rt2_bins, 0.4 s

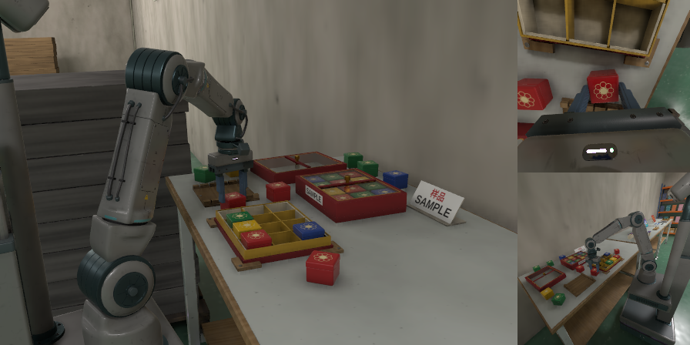R 431 270 44, 0 0 -100, -100 -5 0, 53. Base. Camera -89 -847 453, 46 85 -27, 88 -48 -3

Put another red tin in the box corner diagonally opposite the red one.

0 129 127 140 129 127 127 147 128 128 128
